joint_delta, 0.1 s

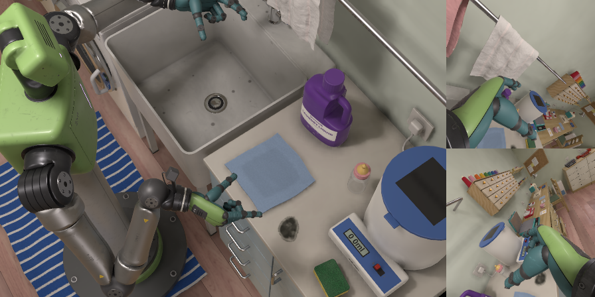R joints 17 27 -5 143 -2 -86 109, 519 -259 1177, 86 43 -28, 44 -90 0, 71, tips 15 -12 123, 16 104 124, 6 44 81, -10 40 74, -21 38 76. L joints 64 44 -25 135 46 -80 125, 498 120 1361, 48 -86 -18, -87 -49 1, 96, tips 15 12 123, 23 -106 124, 6 -106 125, -10 -40 66, -21 -39 60. Camera 491 -801 2510, -1 45 -89, 100 -7 -5

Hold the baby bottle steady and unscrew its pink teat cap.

R500500500500500500500501t500500500i500501500m500499494r500500496l500501486 Lt500500500i500500500m500500500r500500500l500500500
